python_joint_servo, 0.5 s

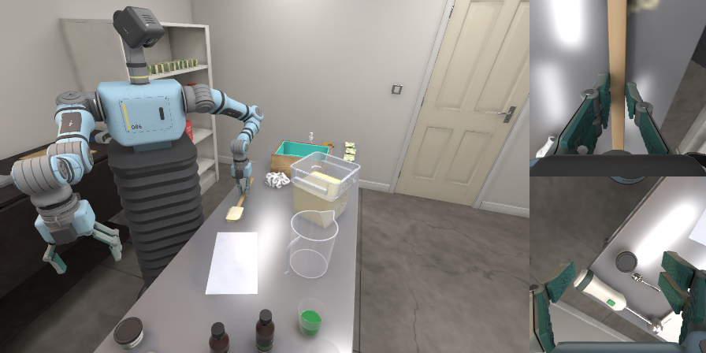R joints 72 0 41 5 -115 6, 549 -195 235, -4 7 -100, 7 100 7, 101. L joints -43 62 139 38 -83 5, 143 348 42, -1 9 -100, -63 -78 -6, 19. Torso joints 489. Camera 1100 -39 699, -78 40 -49, 45 89 3
right.servo_j([1.264, 0.000, 0.712, 0.083, -2.013, 0.100])
right.gripper.move(0.101)
left.servo_j([-0.758, 1.085, 2.428, 0.660, -1.445, 0.081])
left.gripper.move(0.019)
torso.move(0.489)

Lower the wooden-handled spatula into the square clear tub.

right.servo_j([1.390, 0.013, 0.502, 0.398, -2.018, 0.424])
right.gripper.move(0.060)
left.servo_j([-0.383, 0.686, 2.430, 0.185, -1.914, -0.378])
left.gripper.move(0.000)
